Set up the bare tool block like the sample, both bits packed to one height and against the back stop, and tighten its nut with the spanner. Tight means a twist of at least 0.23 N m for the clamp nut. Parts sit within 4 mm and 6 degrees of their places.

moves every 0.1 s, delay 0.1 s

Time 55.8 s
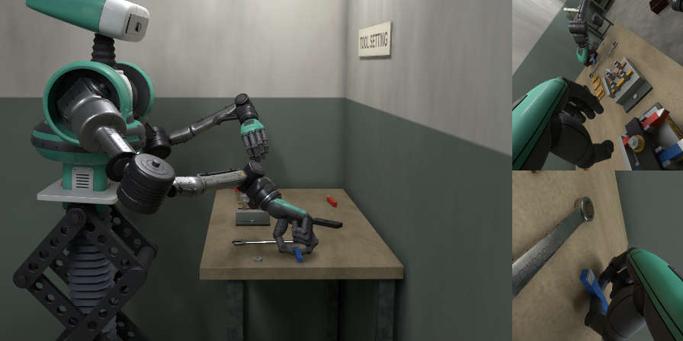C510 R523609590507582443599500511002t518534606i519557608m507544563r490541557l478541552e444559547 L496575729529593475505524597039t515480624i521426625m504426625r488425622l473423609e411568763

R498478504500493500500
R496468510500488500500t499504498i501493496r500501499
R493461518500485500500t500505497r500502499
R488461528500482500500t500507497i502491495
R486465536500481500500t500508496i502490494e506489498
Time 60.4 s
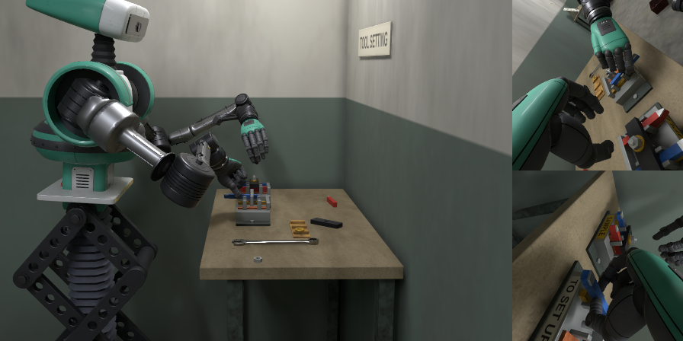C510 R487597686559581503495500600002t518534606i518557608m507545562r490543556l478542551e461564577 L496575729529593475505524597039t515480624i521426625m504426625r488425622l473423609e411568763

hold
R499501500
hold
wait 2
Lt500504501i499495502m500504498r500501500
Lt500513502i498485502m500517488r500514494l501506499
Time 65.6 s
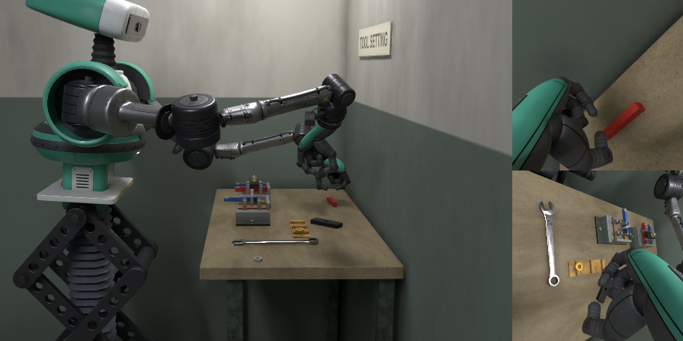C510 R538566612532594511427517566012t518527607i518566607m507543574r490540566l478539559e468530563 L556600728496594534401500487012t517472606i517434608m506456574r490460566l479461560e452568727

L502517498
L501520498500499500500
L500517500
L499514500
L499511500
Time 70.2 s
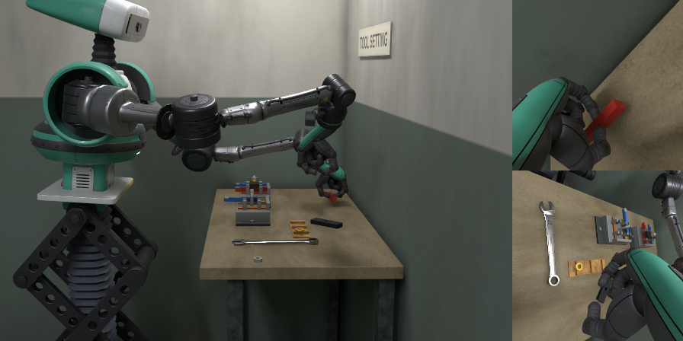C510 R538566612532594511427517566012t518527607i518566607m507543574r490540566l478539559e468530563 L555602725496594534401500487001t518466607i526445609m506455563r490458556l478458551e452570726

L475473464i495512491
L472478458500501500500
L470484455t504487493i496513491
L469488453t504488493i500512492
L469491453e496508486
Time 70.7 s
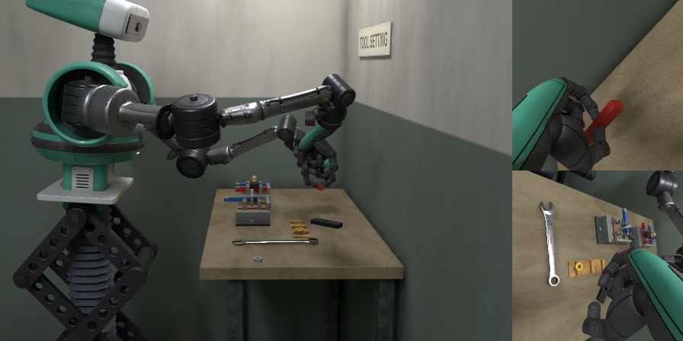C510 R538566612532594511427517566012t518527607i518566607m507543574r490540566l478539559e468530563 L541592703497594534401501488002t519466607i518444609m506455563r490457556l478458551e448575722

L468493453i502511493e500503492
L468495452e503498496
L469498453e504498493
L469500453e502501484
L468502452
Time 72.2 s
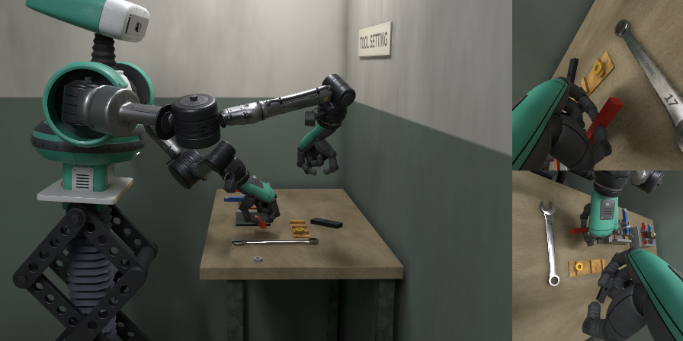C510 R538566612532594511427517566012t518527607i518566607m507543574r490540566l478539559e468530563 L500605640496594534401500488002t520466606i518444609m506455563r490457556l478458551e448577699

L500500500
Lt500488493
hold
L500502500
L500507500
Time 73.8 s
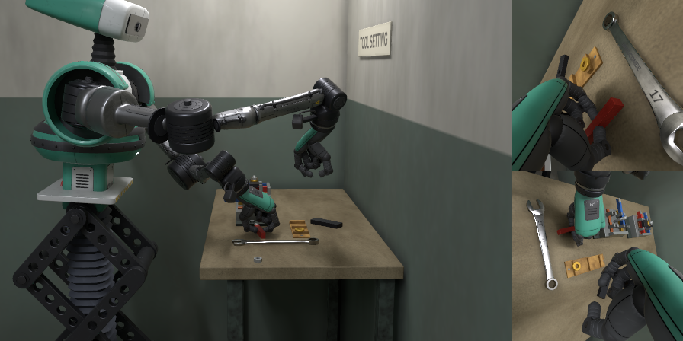C510 R535569615534594507441516579012t518527607i518566607m507543574r490540566l478539559e463533556 L500610640496594533401500488003t519466606i518442608m506455563r490457556l478458551e447579699

R489509509502519499500 L500498501t500503500i500498500
R489508509503518499500 L500493503500501500500t500506502i499493500m500501502r500501501l500501501
R488509509503518499500 L501488505500503500500t499505501i499492500m500501505r500501502
R489508509502518499500 L502486508499508500500t499502500i499494499m500500506r500502506l501502505
R489509509502518499500 L502486511497514501500i500498499m500500506r500501504l501501503
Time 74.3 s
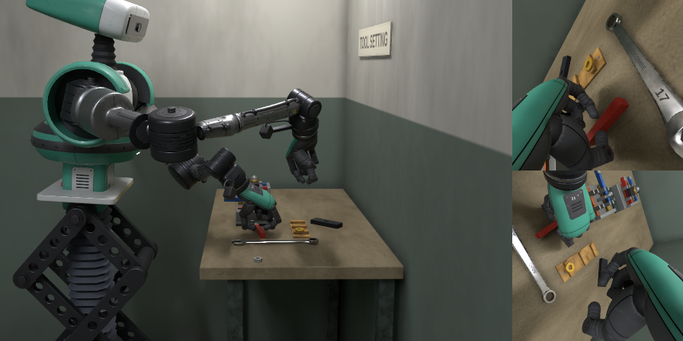C510 R529574619536593498472513595012t518527607i518566607m507543574r490540566l478539559e456536547 L501607641497594533400500492013t518473607i518435608m506456566r490458557l478459552e447578703

R489509510502518499500 L502486513497517502500m500500506r500503504l501501506
R489509510501518499500 L502487515497518502500m500501505r500501505
R490508509501518499500 L502487515497519502500l500501504e501495533
R489509509502519499500 L503488516497519502500r500499503l500500502
R489509509502519499500 L503488516497518503500l500500501
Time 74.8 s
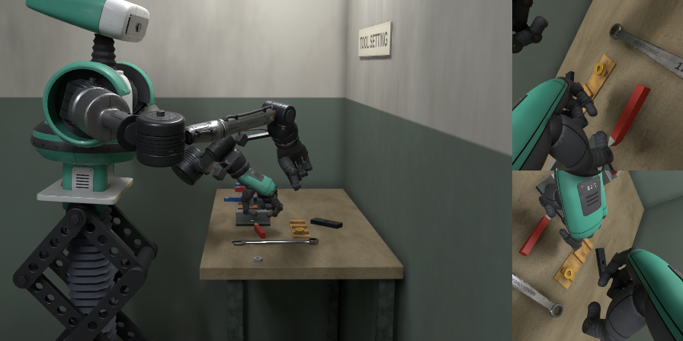C510 R523579623535593488505511599012t518527607i518566607m507543574r490540566l478539559e452537543 L502600648505596528403498524012t518472606i518434608m506456574r490460565l479461559e447577719

R489509509501518498500e498500498 L503489516498518503500r500500501
R490509510501518498500 L504489516498519503500
R490509509501518498500 L504489517498519503500
R489509509501519498500 L504489517498518503500
R489509509500519498500 L503490517498518504500
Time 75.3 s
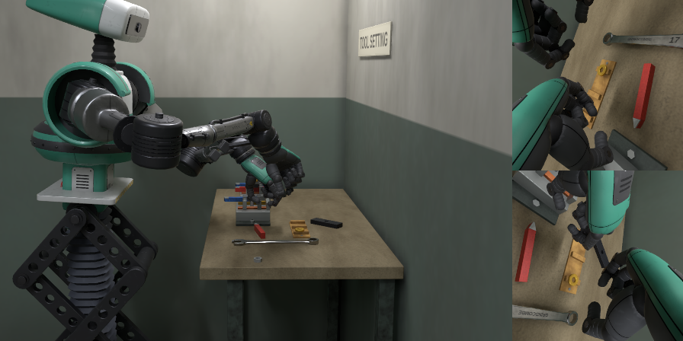C510 R517584628533592479538508592012t518527607i518566607m507543574r490540566l478539559e451539543 L504594657509597522417495556012t518472606i518434608m506457574r490460566l478461559e445573734

R490509510500518498500 L503490517498518504500
R490510509500518498500 L504490517499519504500
R490509509500519498500 L504491517499519504500
R490509509500519498500 L504491517499518504500
R491509509500518498500e511509517 L504490517500518503500
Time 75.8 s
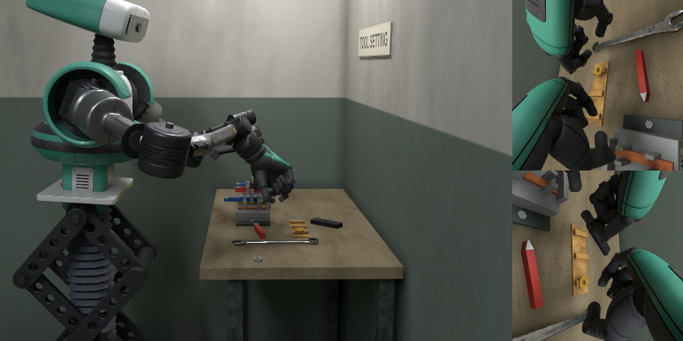C510 R512589632527591469568505573012t518527607i518566607m507543574r490540566l478539559e456545549 L506589666509598516442492581012t518472606i518434608m506457574r490460566l478461559e444567744

R490510509500518498500e512509519 L504491517500519504500
R490510509499519498500 L504491516500519504500
R490510509499519498500 L505491517500518504500
R491509509499518498500 L505491517501518504500
R491510509499518498500 L504491517501519503500
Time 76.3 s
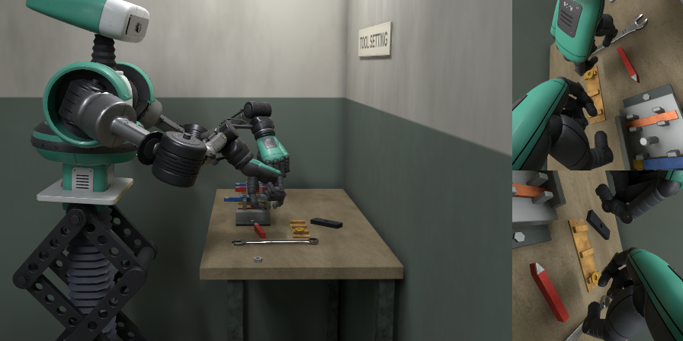C510 R506594636518590461589502546012t518527607i518566607m507543574r490540566l478539559e461551561 L508584674508599514473489596012t518472606i518434608m506457574r490460566l478461559e446562747

R491510508499518498500 L503492516501519503500
R491510508499518499500 L504492517502519503500
R493510507499516499500 L504492517502519503500
R495509505499513499500 L504492516502518503500
R497506502499508499500 L504493516502518503500
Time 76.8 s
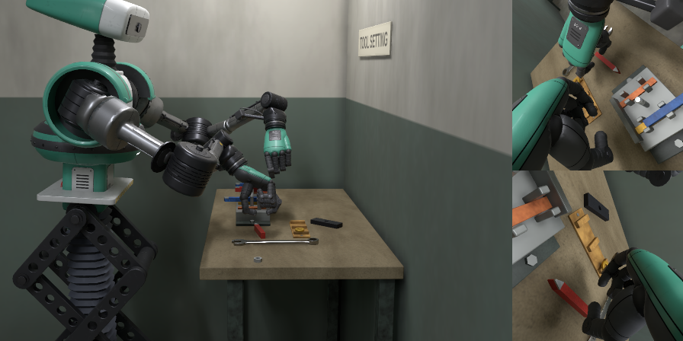C510 R502600640507589456599500516012t518527607i518566607m507543574r490540566l478539559e464558573 L510580684507599513509486599012t518472606i518434608m506457574r490460566l478461559e450557746

L504494517503518503500
L503496515503517503500
L503498512502514502500e507487499
L502499507501508501500
hold
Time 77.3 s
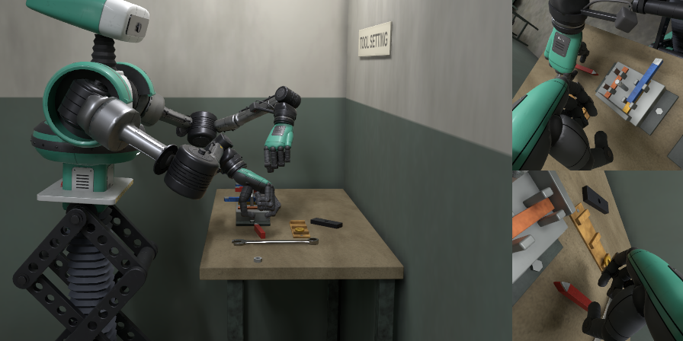C510 R501601640506589455599499511012t518527607i518566607m507543574r490540566l478539559e464558574 L511578691507599515538483591012t518472606i518434608m506457574r490460566l478461559e454552745

hold
L499500500
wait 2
R498508499500495500500
R497516497500491500500e496499488
R497519497500493500500
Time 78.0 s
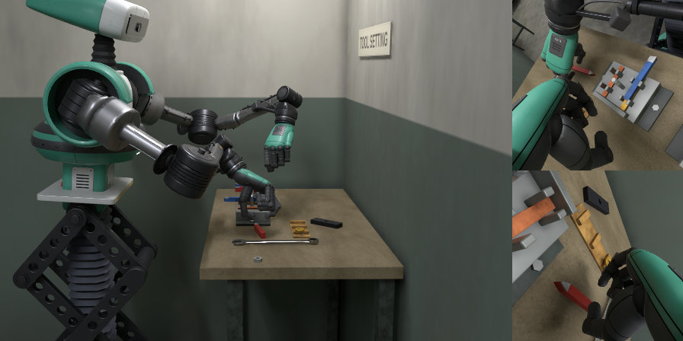C510 R501603640508589455599500516012t518527607i518566607m507543574r490540566l478539559e463558572 L511578692507599515539483591012t518472606i518434608m506457574r490460566l478461559e454552745

R499517499500497500500
R499514500
R499511500
R500508500
R500506500
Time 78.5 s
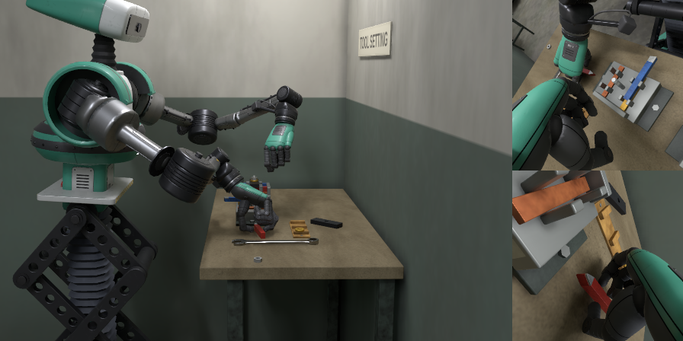C510 R500610640510589455598500521012t517528606i518566607m507543574r490540566l478539559e461560571 L511578692507599515538483591012t518472606i518434608m506457574r490460566l478461559e454552745

R500506500
Ri500500502
Ri500501501
Rt501503500i500498501m500500499r500500499l501500499
R499505500t501505499i500497500m500500497r500500497l501500497
R499502501
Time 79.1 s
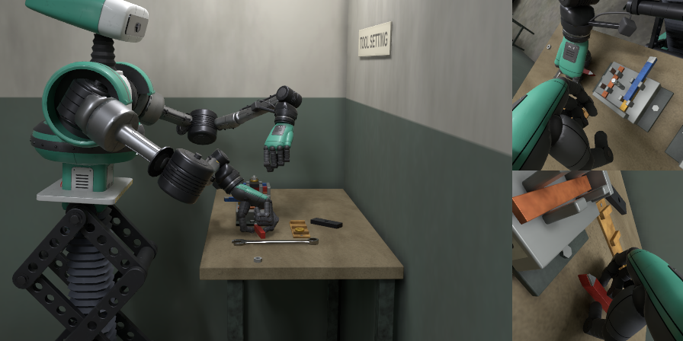C510 R501611640510589456598499520010t517530605i518565606m507543573r490540565l479539558e461560571 L511578691507599515538483591012t518472606i518434608m506457574r490460566l478461559e454552745

R497498502499499501500m500500497r500500497
Rt500500501m500500497r500500497l500500498
R499498500t500495502i500503502m499500503r500500502l500500502
Rr500501503l500500502
Ri500503501
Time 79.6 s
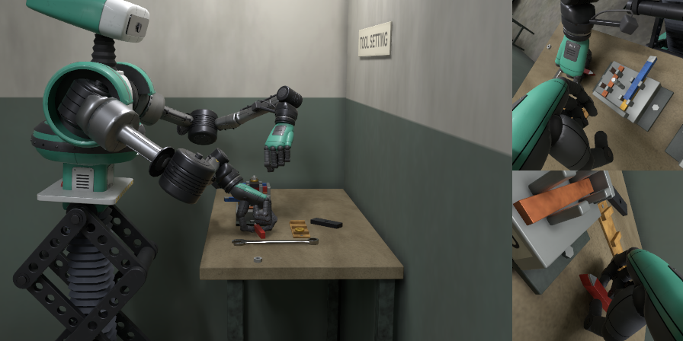C510 R500610640510589455598500521010t517529606i518565608m506543573r490540564l479539558e462560571 L511578692507599515538483591012t518472606i518434608m506457574r490460566l478461559e454552745

Rt500499500r500500502l500500502
hold
Rt500505500i500495500
hold
Ri500495500
Ri500495500
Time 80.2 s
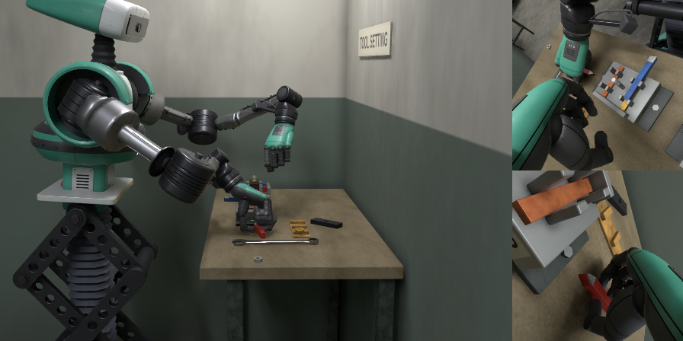C510 R500610640510589455598500521006t517532607i518562608m506543574r490540566l479539560e462560571 L511578691507599515538483591012t518472606i518434608m506457574r490460566l478461559e454552745

Rt500501500i501495500
Rt500501500i501494500
Rt500503499i500500499
Rt500499499i500499499
Rt501504497i501495497m500500499r500500499l500500499
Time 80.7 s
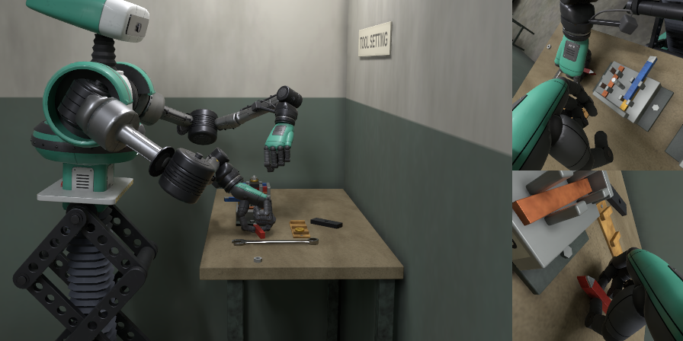C510 R500610640510589455598500521002t517534606i518559608m506543574r490540566l479539560e462560571 L511578691507599515538483591012t518472606i518434608m506457574r490460566l478461559e454552745

Rt501507496i502490495m501500497r500500497l500500497
Rt501504498i501494497l501500497
Rt500504499m500500497r500500497
Rm500500497r500500497l501501498
Rm500500497l500500498
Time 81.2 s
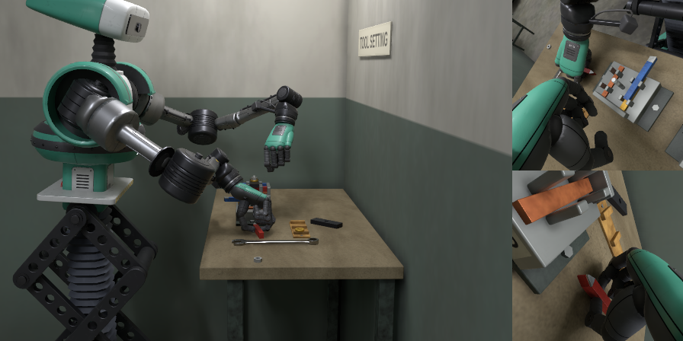C510 R500610640510589455598500521001t518534606i519557608m506543569r490540561l479540556e462560571 L511578691507599515538483591012t518472606i518434608m506457574r490460566l478461559e454552745

Rt500505498i501495498m500500497r500500497l500500498
Rm500500497r500500497l500500498
R500499500
R500498500m500500497r499501497l500501498
R500497500
R500494500t500506498i501493497m500501498l500501498
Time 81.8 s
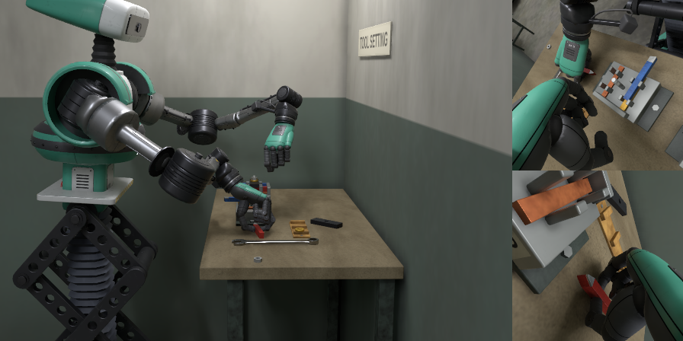C510 R500610640510589455598500521001t518534606i519557608m506543565r490541558l479541553e462560571 L511578691507599515538483591012t518472606i518434608m506457574r490460566l478461559e454552745

R499491501500497500500
R498488503500491500500m500501499r500502499l500501499
R497486505500486500500
R495485508500483500500t501506497i501493496m500501499e501488489
R494486511500482500500t501508496i501492495e502488491
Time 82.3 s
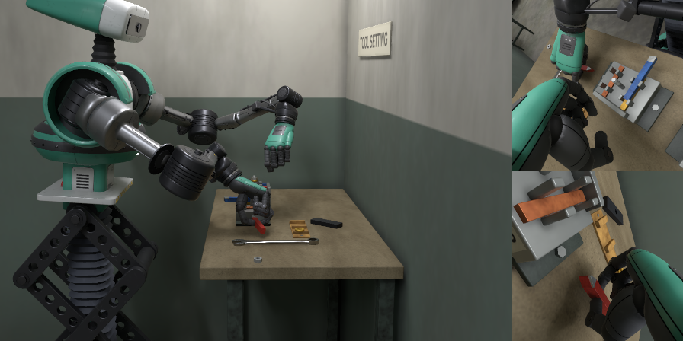C510 R499604642517589457593500536002t518534606i519557609m506544563r490543556l478542551e462556568 L511578691507599515538483591012t518472606i518434608m506457574r490460566l478461559e454552745

R494488513500482500500t501509495i501491494e501490491
R494489514501482501500t501510495i502490494e501491493
R494489514501482501500t501512494i502488493
R493490514500482500500t501513493i502487492
R493491514500482500500
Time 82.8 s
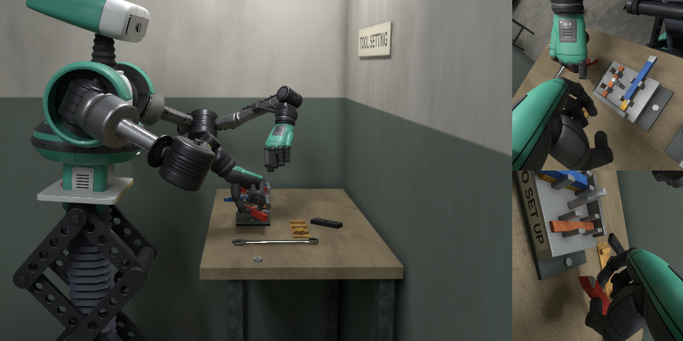C510 R496598649529589465576500565001t518534606i525556609m506545562r490543556l478542551e463551564 L511578691507599515538483591012t518472606i518434608m506457574r490460566l478461559e454552745

R493492515500481500500t502513493
R493492515500481500500
R493493515501482500500
R493494515501482500500
R493494515500482500500e502490497
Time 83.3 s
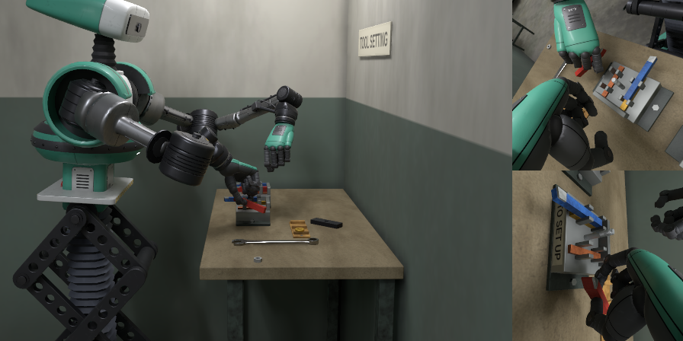C510 R493595658540589477550500587001t517535606i522556609m506545562r490543556l478542551e463548562 L511578691507599515538483591012t518472606i518434608m506457574r490460566l478461559e454552745

R494494515500482500500
R494494516500482501500t503512494i499487491
R493495515501482501500
R493496516501481500500
R494497515500481500500
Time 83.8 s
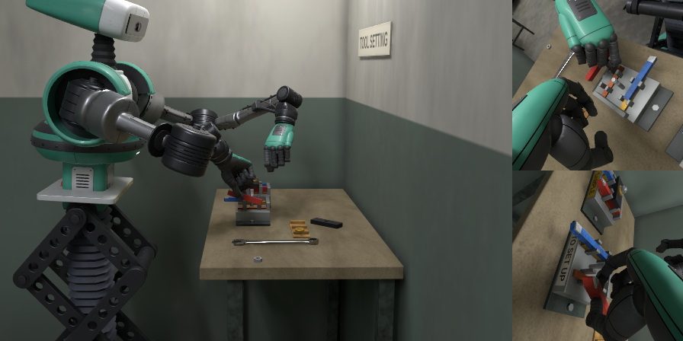C510 R489592666545589492518500598002t518534606i520556609m506545562r490543556l478542551e464544562 L511578692507599515538483591012t518472606i518434608m506457574r490460566l478461559e454552745

R494499514500485500500
R495503512500490500500
R496504509501494500500
hold
R499501502500499501500
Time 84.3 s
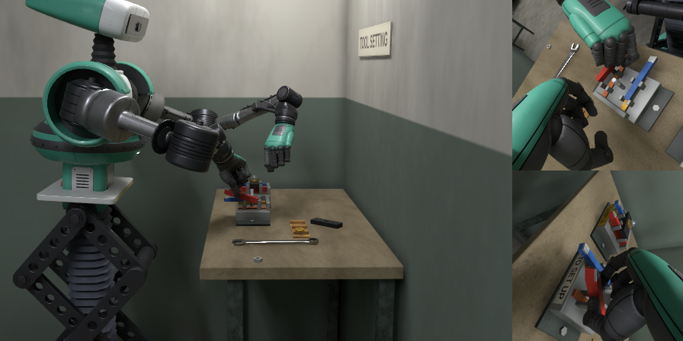C510 R487593672546589501498500600003t521533607i519557610m506545562r490543556l478542551e466543564 L511578691507599515539483591012t518472606i518434608m506457574r490460566l478461559e454551745

hold
hold
hold
R501497495500506499500
R504495488500512498500
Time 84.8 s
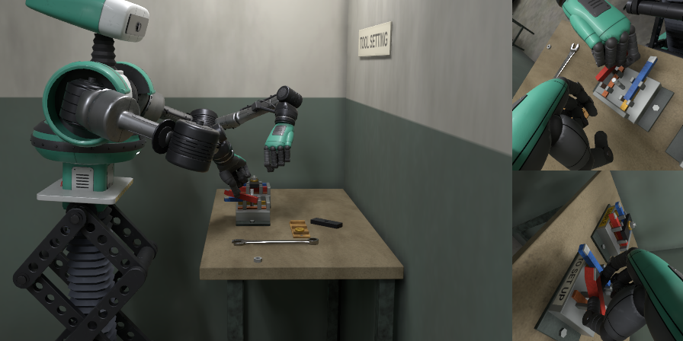C510 R487593672546589500498501600003t521533607i519557610m506545562r490543556l478542551e466543564 L511578691507599515538483591012t518472606i518434608m506457574r490460566l478461559e454552745

R508496482499517497500
R509499479498519497500e497502495
R509502477498520497500e497503496
R509504477498520497500e497505497
R509506478498519497500
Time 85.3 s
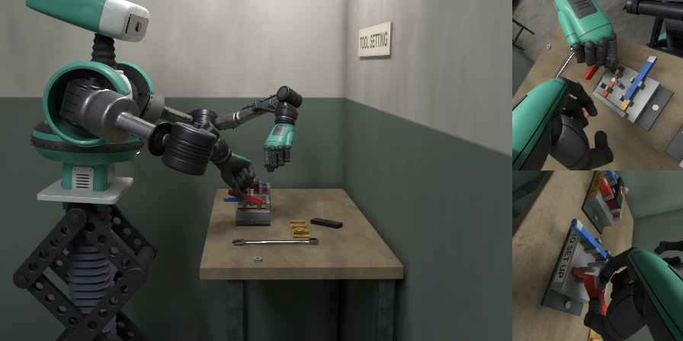C510 R492592661547586483530502595002t519534607i520556608m506545562r490543556l478542551e464545561 L511578692507599515538483591012t518472606i518434608m506457574r490460566l478461559e454552745

R509506478497519497500
R509508479497519497500
R509509479497519498500
R509510480497520498500
R510511480497520498500
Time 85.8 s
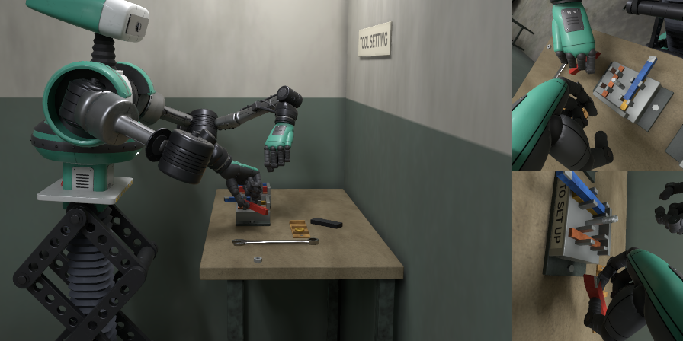C510 R497596649542583464562503579002t519534607i520556608m506545562r490543556l478542551e463550562 L511578691507599515538483591012t518472606i518434608m506457574r490460566l478461559e454552745

R509514482497519498500e502507509
R508516484497518498500
R505516489497514499500
R502516493498510500500
R501512497499505499500
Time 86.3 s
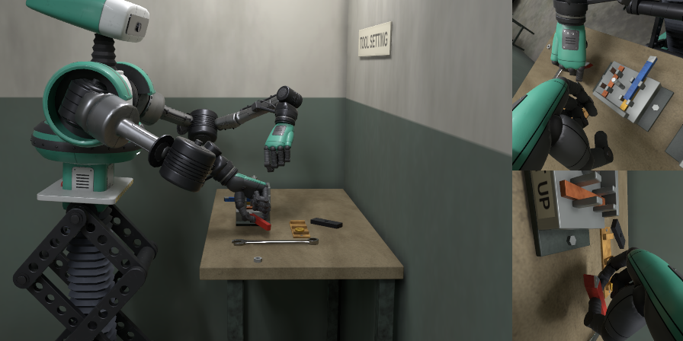C510 R501605640530580449583505556002t519534607i520556608m506545562r490543556l478542551e463554567 L511578691507599515538483591012t518472606i518434608m506457574r490460566l478461559e454552745

R500508499
R500506500
R500505500
R500503501
hold
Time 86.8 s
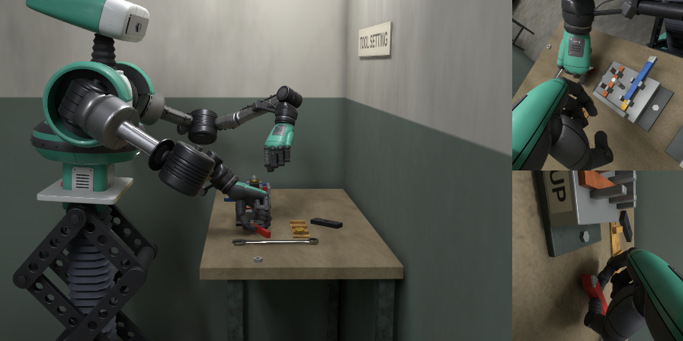C510 R501609640529580447585504553002t519534607i520556608m506545562r490543556l478542551e462556568 L511578691507599515538483591012t518472606i518434608m506457574r490460566l478461559e454552745

hold
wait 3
R499499500
hold
hold
hold
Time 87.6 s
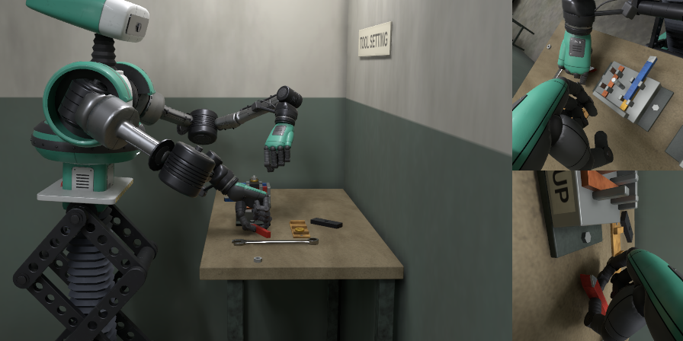C510 R501609640529580447585504553002t519534607i520556608m506545562r490543556l478542551e462556568 L511578691507599515538483591012t518472606i518434608m506457574r490460566l478461559e454552745

R500500499t500507497i500494496
R500501499t499500500i500499500
Rt500499500i500501500
Rt500498500i500502500
R499499500t500497499i500502499
R499497501t500497500i500503500
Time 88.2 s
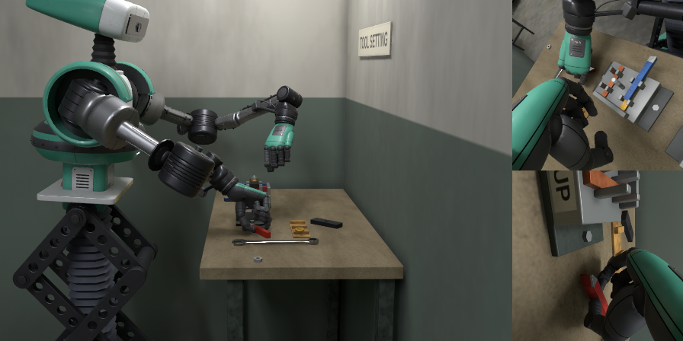C510 R501609640529580447585504553005t519532607i519558609m506545562r490543556l478542551e462556567 L511578691507599515538483591012t518472606i518434608m506457574r490460566l478461559e454552745

R500492501t499493501i499509500m500499504r500500503l501498502
R499485501t499497500i498507500m500498507r500499504l500499503
R497477503t499499499m500499508r500498507l501498506
R495473506i499501499m500500507l500499504e507490505
R494482507m500500505r500500503
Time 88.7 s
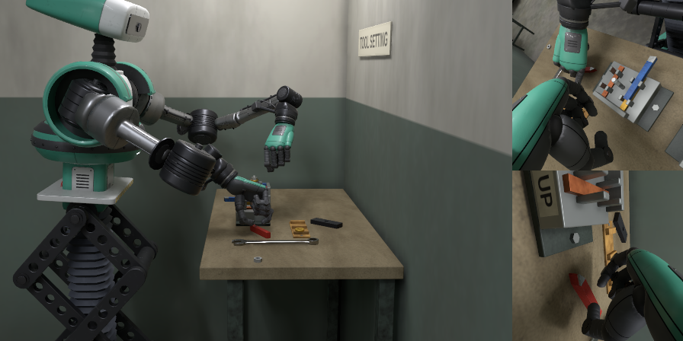C510 R500602641529580448584504553013t518527607i518566608m506543570r490541562l478540556e464553568 L511578691507599515538483591012t518472606i518434608m506457574r490460566l478461559e454552745

R495494506r500500502l500500502
R497501503r500500502
R499501501
Rr500500502l501500501
Rr500499501
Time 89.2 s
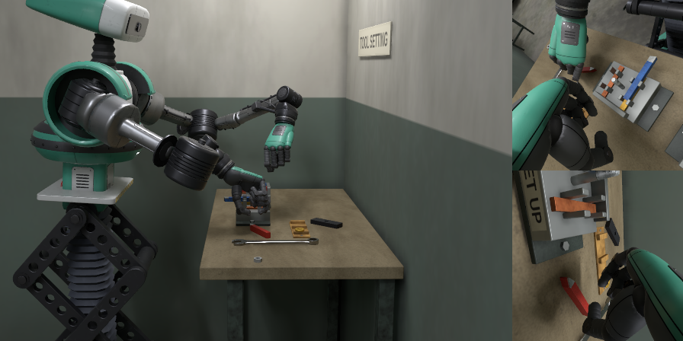C510 R498599643529580447585504553012t517527606i517566608m506543574r490541566l479539559e464553570 L511578691507599515538483591012t518472606i518434608m506457574r490460566l478461559e454552745

Rl500500501
Rt500498504i499504506
Rt500488514i497516515
Rt500474517i498530516
Rt499467512i499533508
Rt500473503i501522501
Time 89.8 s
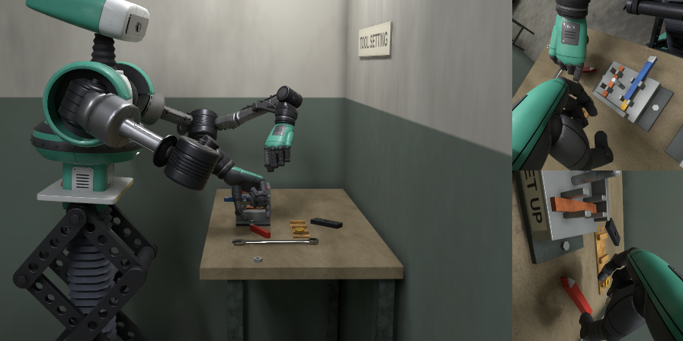C510 R498599643529580447585504553052t517503624i515596625m506543574r490540566l478539559e464553570 L511578691507599515538483591012t518472606i518434608m506457574r490460566l478461559e454552745

Rt498485499
hold
hold
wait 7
R500499500500502500500t500502501i500498501
R501495500501507500500t500511502i500488502
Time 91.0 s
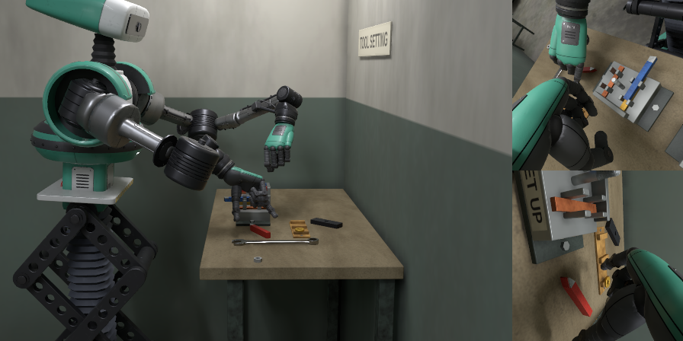C510 R498599643529580447585504552071t515488623i515605624m506543574r490540566l478539559e465553570 L511578691507599515538483591012t518472606i518434608m506457574r490460566l478461559e454552745

R502492499502513499500t500516501i500483501
R504491497502516498500
R505494496502517498500t500509500i500490500
R505499496502516499500t500510500i500489500
R503504497501513499500t500514500i500487500
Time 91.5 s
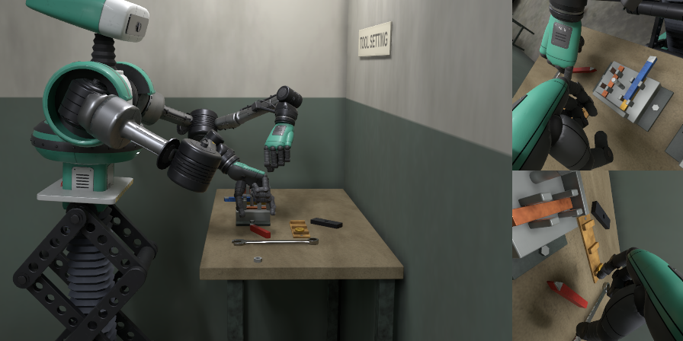C510 R500596641515582445596501528042t515507625i516584625m506543574r490540566l478539559e465556576 L511578692507599515538483591012t518472606i518434608m506457574r490460566l478461559e454552745

R501503499500507499500i500488500
R500501500t500510500i500488500
Rt500509500i500490500
R500500500500500500500t500509500i500495500
Rt500501499i500497499
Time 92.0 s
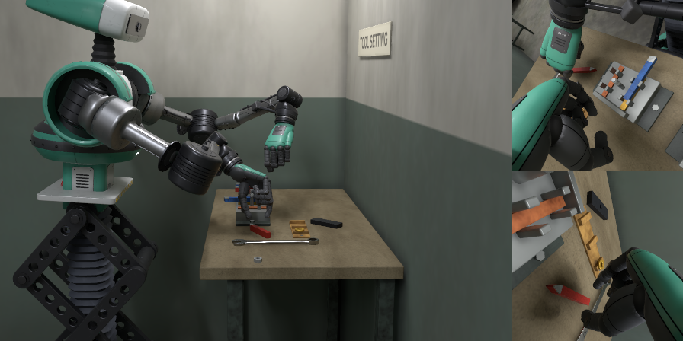C510 R500597641512582444598500521016t515524625i516567625m506543574r490540566l478539559e465557577 L511578691507599515538483591012t518472606i518434608m506457574r490460566l478461559e454552745

Rt501508498i501489498m500500499r500501498l501500499
Rt500503500i500499500m500500501r500501500l501500500
R499497500500495500500t500506499i500497499m499500500
R498493499500489500500t499497501i499505501m500500501r500500501e501491487
R497494499500487500500t499499501e500490484
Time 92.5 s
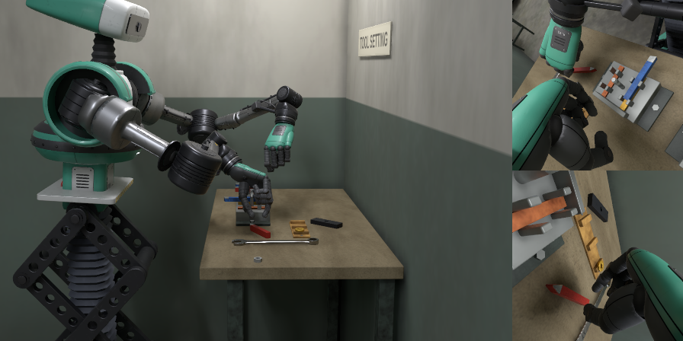C510 R500596641516582445596500529009t515529624i516562624m506543574r490541566l479539559e466555575 L511578692507599515538483591012t518472606i518434608m506457574r490460566l478461559e454552745

R496498500500488500500
R497503500500488500500
R498506499500488500500
R499504499501491500500
hold
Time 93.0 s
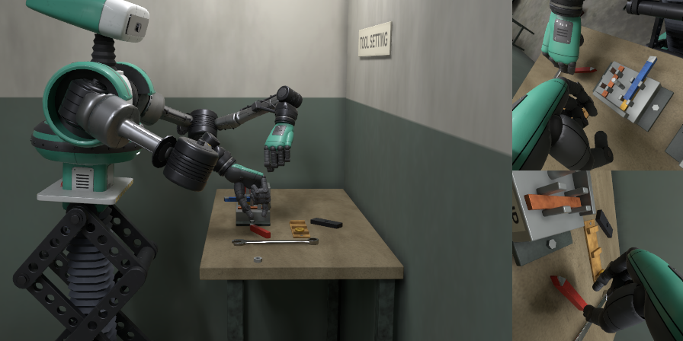C510 R499597641528582450588500548012t515528625i515565625m507543574r490541566l479539559e464553568 L511578691507599515538483591012t518472606i518434608m506457574r490460566l478461559e454552745

hold
hold
R501509500
R502517499500501500500
R501519499
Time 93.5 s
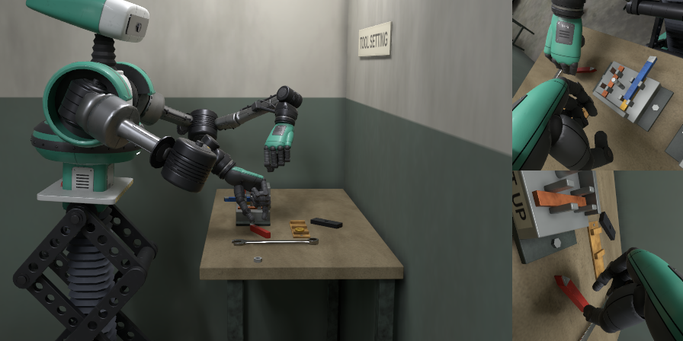C510 R499601641528582450588500548012t515528625i515565625m507543574r490541566l479539559e463554568 L511578692507599515538483591012t518472606i518434608m506457574r490460566l478461559e454552745

R500516499
R500513500
R500511500
R500509500
R500507500
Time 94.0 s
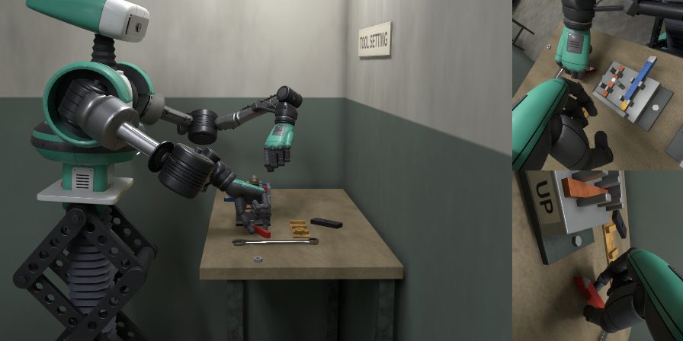C510 R500607641528582450588499548012t514528625i515565625m507543574r490541566l479539559e462557568 L511578692507599515538483591012t518472606i518434608m506457574r490460566l478461559e454552745

hold
Rt502500500i500502501
hold
Rt503500500
R499506499
R498503500t504501499i500503500e502497501
R497500500
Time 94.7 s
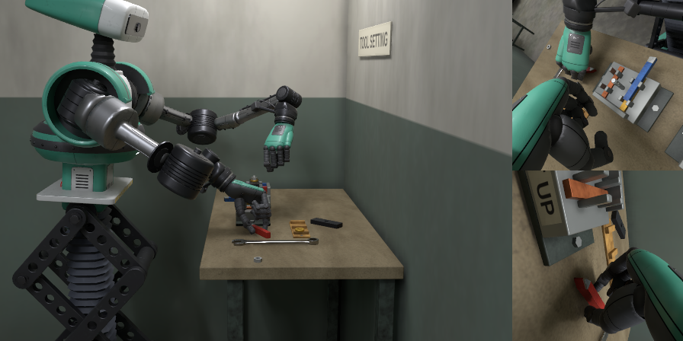C510 R500607641528582450588499548011t514528624i515565625m507543574r490541566l479539559e462557568 L511578691507599515538483591012t518472606i518434608m506457574r490460566l478461559e454552745

R498499501i500503501
R499499500t503500500i500502501
Rt501502500i501497500
Rt500507499i501491498m500500497r500500498l500500498
Rt500511498i502486496r500500497
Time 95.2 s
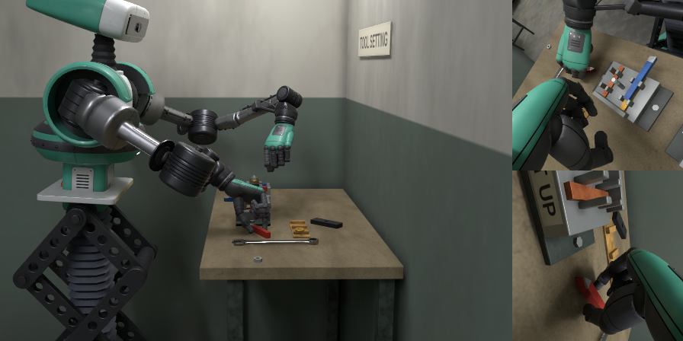C510 R499607641528582450588500548008t516531624i516564625m507543574r490541565l479539559e462556568 L511578692507599515538483591012t518472606i518434608m506457574r490460566l478461559e454552745

Rt500516495i502483494m500500497l500500497
Rt501516495i502485494m500500497r500500497
Rt500509497i501492497m500500497r500500497l501501498
Rt500504499i501496499m500500497l501501498
Rm500500497r500500497l500501498 L500500500
